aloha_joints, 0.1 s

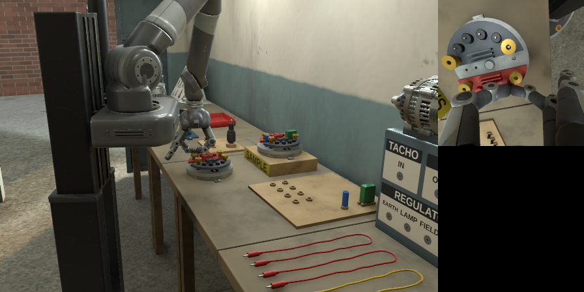R joints -42 44 32 125 -63 31 -71, 204 400 869, 0 1 -100, -100 -2 -1, 0, tips 0 -11 157, 30 105 172, 0 8 159, -30 96 176. Torso joints 845. Base. Camera 256 -1108 1353, 2 96 -29, 100 -3 -1
[-0.727, 0.764, 0.555, 2.176, -1.103, 0.534, -1.233, 0.00, 0.000, -0.011, 0.157, 0.030, 0.105, 0.172, 0.000, 0.008, 0.159, -0.030, 0.096, 0.176, 0.845, 0.000, 0.000, 0.000]

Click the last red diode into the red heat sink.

[-0.740, 0.786, 0.539, 2.167, -1.114, 0.528, -1.223, 0.00, 0.000, -0.006, 0.154, 0.030, 0.108, 0.170, 0.000, -0.001, 0.155, -0.030, 0.097, 0.176, 0.844, 0.000, 0.000, 0.000]
